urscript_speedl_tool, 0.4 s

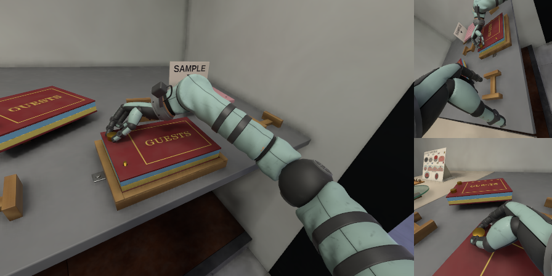R -177 252 351, -51 64 -58, -75 1 66, 7, tips 14 25 104, 14 52 105, 6 36 59. L -341 147 40, 0 100 0, -33 0 -94, 53, tips 13 6 105, 13 -85 105, 5 -36 63. Base. Head -22 12. Camera 319, 8 55 83, 99 -15 0

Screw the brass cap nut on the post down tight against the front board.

speedl(in_tool([0.000, -0.004, 0.000, -0.56, 0.00, 0.48]), a=5) # right
rq_move(255) # right
set_thumb([0.000, 0.000, 0.000]) # right
set_index([0.000, 0.000, 0.000]) # right
set_middle([0.000, 0.000, -0.006]) # right
speedl(in_tool([0.000, 0.000, 0.000, 0.00, 0.00, 0.00]), a=5) # left
rq_move(85) # left
set_thumb([0.000, 0.000, 0.000]) # left
set_index([0.000, 0.000, 0.000]) # left
set_middle([0.000, 0.000, 0.000]) # left
set_base([0.000, 0.000, 0.000])
set_head([0.00, 0.00])
